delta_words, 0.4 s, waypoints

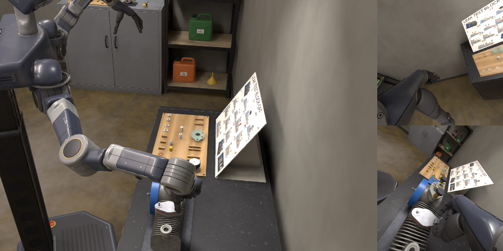R 7 741 726, 0 100 0, 20 0 98, 18, tips 15 24 124, 15 70 126, 6 43 74, -10 40 66, -21 39 59. L -258 528 1593, 0 100 0, -95 0 -32, 96, tips 15 12 123, 21 -106 124, 4 -106 125, -13 -107 122, -28 -104 102. Base. Camera 887, 2 55 84, 100 -4 0

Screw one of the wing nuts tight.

R left 1 up 2 close 1t500500500i500500500m500500500r500500499l500500500 L right 0 B500500500
